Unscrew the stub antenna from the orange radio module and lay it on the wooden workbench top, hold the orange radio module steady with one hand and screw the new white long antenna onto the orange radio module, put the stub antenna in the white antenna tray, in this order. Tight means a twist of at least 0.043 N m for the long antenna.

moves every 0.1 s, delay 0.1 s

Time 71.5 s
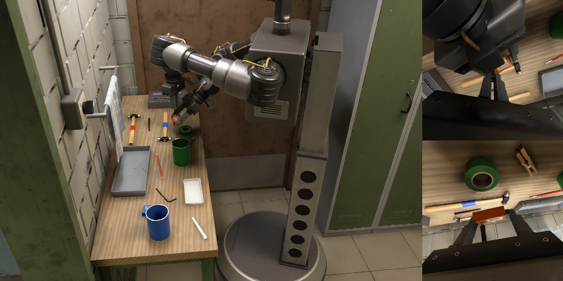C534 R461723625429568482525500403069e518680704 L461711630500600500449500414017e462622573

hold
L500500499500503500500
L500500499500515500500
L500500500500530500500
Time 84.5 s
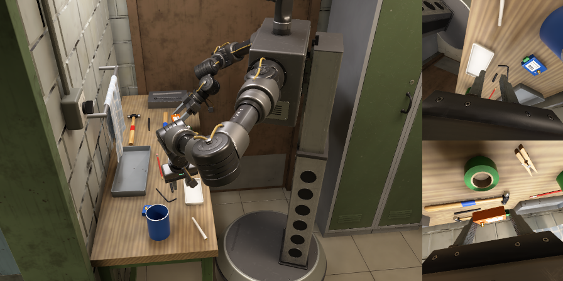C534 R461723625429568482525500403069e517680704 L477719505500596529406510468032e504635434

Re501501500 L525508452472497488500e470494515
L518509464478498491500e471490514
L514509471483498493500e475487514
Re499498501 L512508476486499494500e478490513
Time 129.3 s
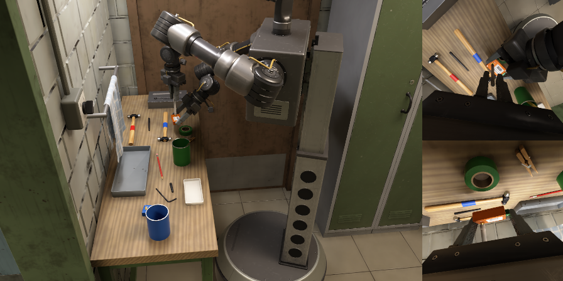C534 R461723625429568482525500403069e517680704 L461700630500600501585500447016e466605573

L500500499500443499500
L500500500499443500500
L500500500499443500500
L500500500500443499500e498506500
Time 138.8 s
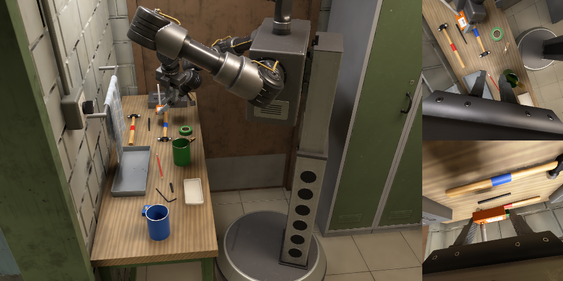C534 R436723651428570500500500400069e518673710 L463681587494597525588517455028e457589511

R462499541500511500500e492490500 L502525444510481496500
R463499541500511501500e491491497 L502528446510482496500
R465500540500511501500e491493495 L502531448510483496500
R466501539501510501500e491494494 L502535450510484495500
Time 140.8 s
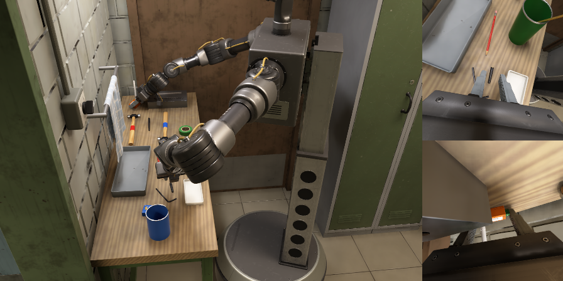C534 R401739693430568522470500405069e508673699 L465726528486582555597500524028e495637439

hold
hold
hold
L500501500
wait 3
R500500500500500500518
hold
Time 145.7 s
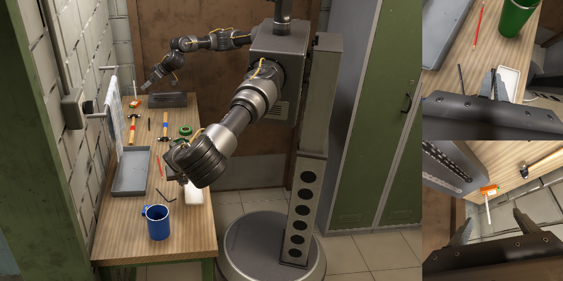C534 R422709686430568522470500405087e517664715 L475730529489582556598501518007e497640438

L521514494500504499500
L513517496500502500500
L505515499
L502512499
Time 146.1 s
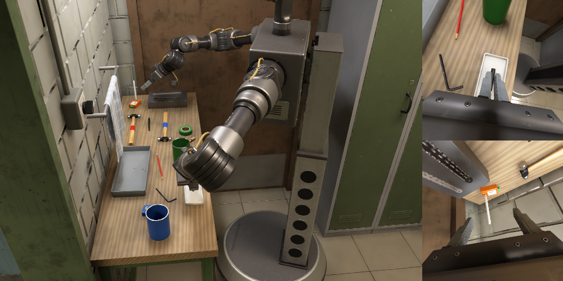C534 R422709686430568522470500405087e517664715 L485735526493582557599500512007e500642436

L500508500
L500505500500500500514
L500502500500500500509
L500501500
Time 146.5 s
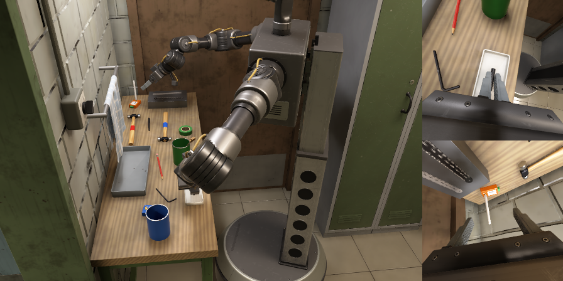C534 R422709686430568522470500405087e517664715 L485738526493582557599500512007e499643437

hold
hold
hold
hold
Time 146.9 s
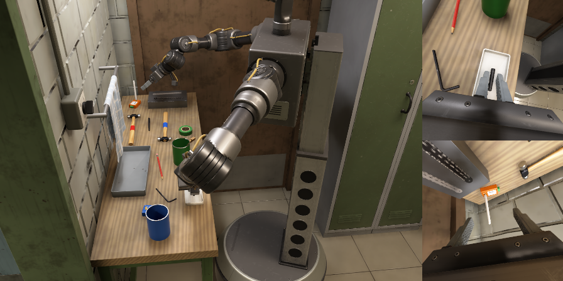C534 R422709686430568522470500405087e517664715 L485739526493582557599500512016e499643437

L500497500
L500493500
L501487499
L501483497
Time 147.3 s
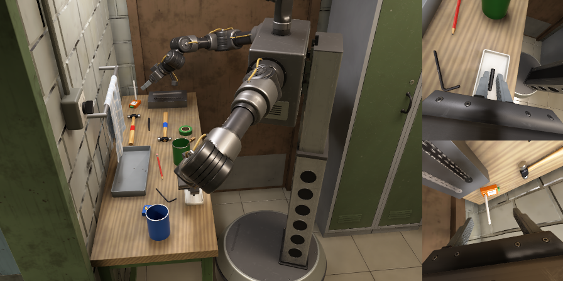C534 R422709686430568522470500405087e517664715 L485737526493582557599500512016e501642436

L501486498
Le507500497
L500499500
Le506504498
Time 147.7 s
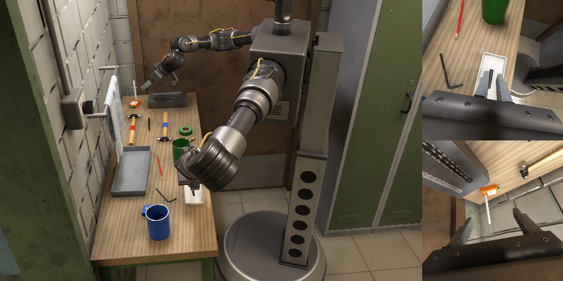C534 R422709686430568522470500405087e517664715 L485732525493582557599500512016e503641435

hold
Le505504498
hold
Le506507499
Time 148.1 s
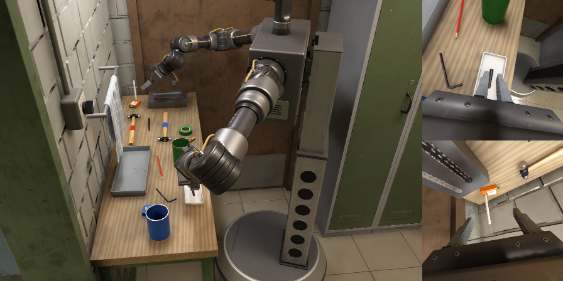C534 R422709686430568522470500405087e518664715 L485732525493582557599500512016e505642434

hold
hold
Le504504499
hold
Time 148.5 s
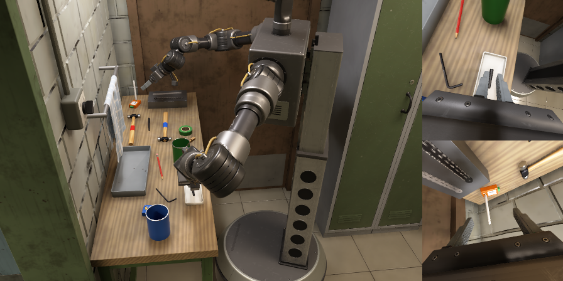C534 R422709686430568522470500405087e517664715 L485733525493582557599500512016e506644434

Le505505499
hold
Le506507499
hold
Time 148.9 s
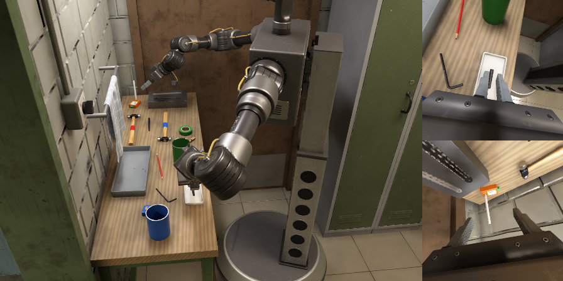C534 R421709686430568522470500405087e517664715 L485732525493582557599500512016e508645434

Le507507498
hold
Le507508499
L500493499500500500534e507501497
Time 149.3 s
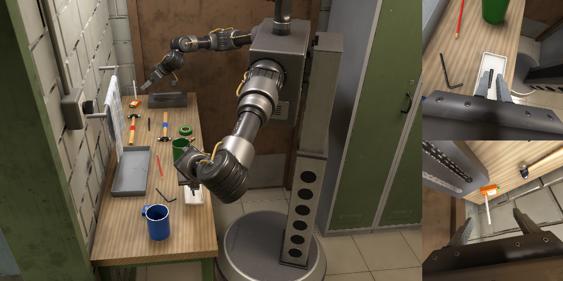C534 R422709686430568522470500405087e517664715 L485733525493582557599500512016e510648433

L501478494e504478494
L501463490
L501456488
L502457488
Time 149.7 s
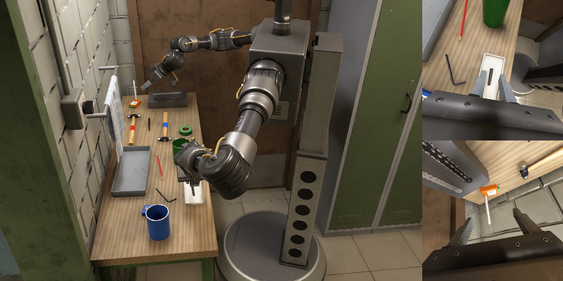C534 R421709686430568522470500405087e517664715 L485723522493582556599500512042e511633432

L501461488
L502469489501500500500e493431513
L501479490e475427528
L500488495e458436540
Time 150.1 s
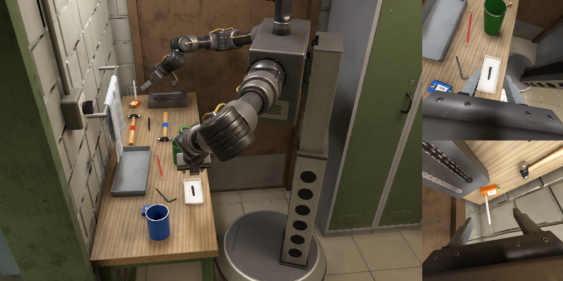C534 R422709686430568522470500405087e517664715 L486709518493582557599500513050e510613434

L498495501e466464530
hold
hold
hold
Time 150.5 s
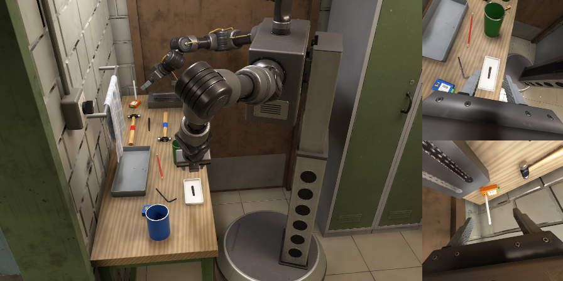C534 R421709686430568522470500405087e517664715 L485706518493582557599500512050e498596445

hold
hold
hold
hold
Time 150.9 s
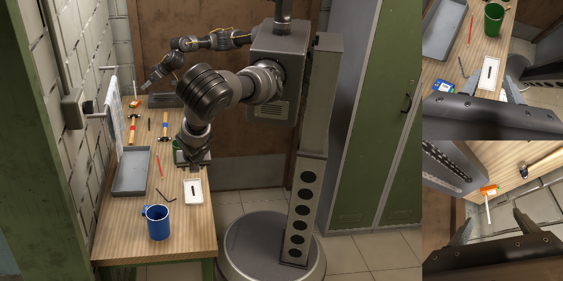C534 R422709686430568522470500405087e517664715 L485706517493582557599500512050e498596444

hold
hold
hold
hold
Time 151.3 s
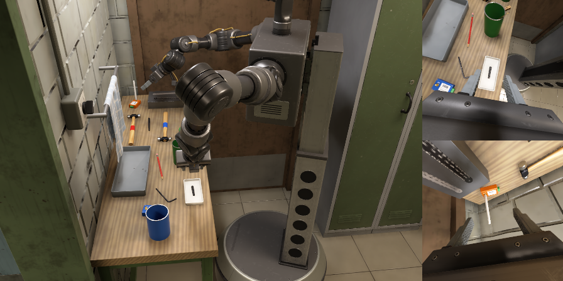C534 R422709686430568522470500405087e517664715 L486706517493582557599500512050e498596444

L500500500500501500500
hold
hold
hold
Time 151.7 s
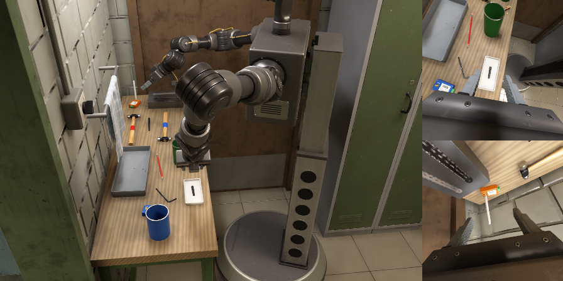C534 R422709686430568522470500405087e517664715 L485706517493582557599500511050e498596444

hold
hold
hold
hold
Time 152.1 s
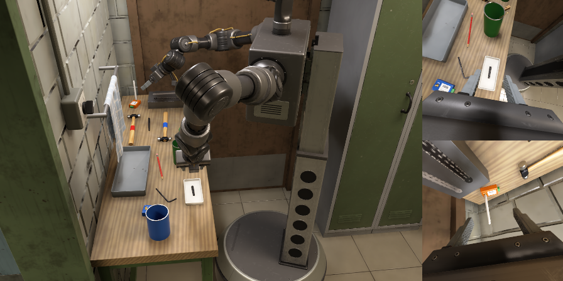C534 R422709686430568522470500405087e517664715 L485706517493582557599500511050e498596444

done
